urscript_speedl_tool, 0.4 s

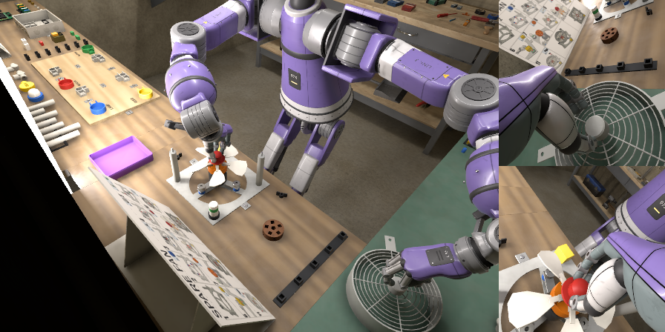R -69 606 669, 1 100 0, 31 0 95, 22, tips 15 27 124, 23 63 125, 6 65 124, -10 43 56. L 361 625 311, 0 100 0, 99 0 -10, 43, tips 15 -18 125, 23 -75 125, 6 -76 125, -10 -40 66. Base. Camera 727, 3 70 72, 100 -4 0

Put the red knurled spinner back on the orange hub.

speedl(in_tool([0.001, 0.001, 0.006, 0.00, 0.00, 0.00]), a=5) # right
rq_move(235) # right
set_thumb([0.000, 0.000, 0.000]) # right
set_index([0.000, 0.000, 0.000]) # right
set_middle([0.000, 0.000, 0.000]) # right
set_ring([0.000, 0.000, 0.000]) # right
speedl(in_tool([0.000, 0.000, 0.000, 0.00, 0.00, 0.00]), a=5) # left
rq_move(143) # left
set_thumb([0.000, 0.000, 0.000]) # left
set_index([0.000, 0.000, 0.000]) # left
set_middle([0.000, 0.000, 0.000]) # left
set_ring([0.000, 0.000, 0.000]) # left
set_base([0.000, 0.000, 0.000])
